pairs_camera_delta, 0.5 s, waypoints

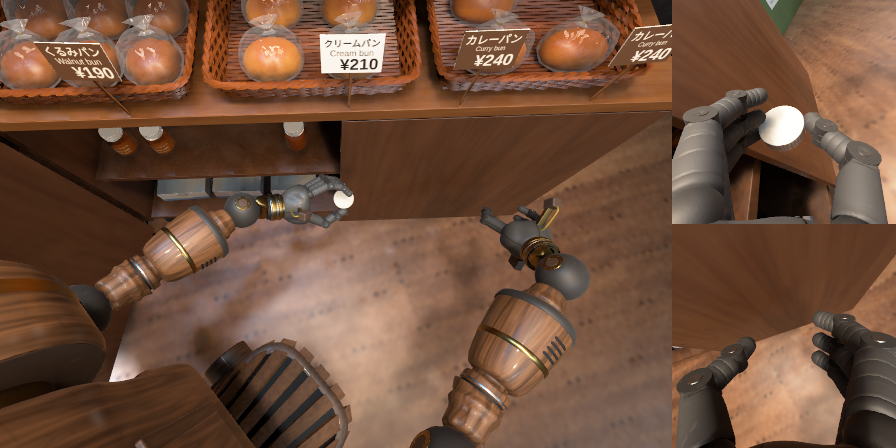R 371 -17 788, 2 -44 90, 97 22 9, 57, tips 0 -38 145, 23 36 147, 0 37 147, -23 37 146. L 14 -56 853, 93 -11 34, -3 92 39, 38, tips 0 29 145, 23 -25 147, 0 -26 146, -23 -30 147. Camera 1254, 0 -29 -96

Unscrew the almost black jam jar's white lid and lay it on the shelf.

R: position x=+0 y=+0 z=+0 grip=-1 thumb thumb_x=+0 thumb_y=+0 thumb_z=+0 index index_x=+0 index_y=+1 index_z=+0 middle middle_x=+0 middle_y=-1 middle_z=+0 ring ring_x=+0 ring_y=+1 ring_z=+0 | L: position x=-111 y=-49 z=+29 rotation rx=-8.8 ry=-3.2 rz=-8.2 grip=-2 thumb thumb_x=+0 thumb_y=-2 thumb_z=+0 index index_x=+0 index_y=+0 index_z=+0 middle middle_x=+0 middle_y=+0 middle_z=+0 ring ring_x=+0 ring_y=+3 ring_z=+0
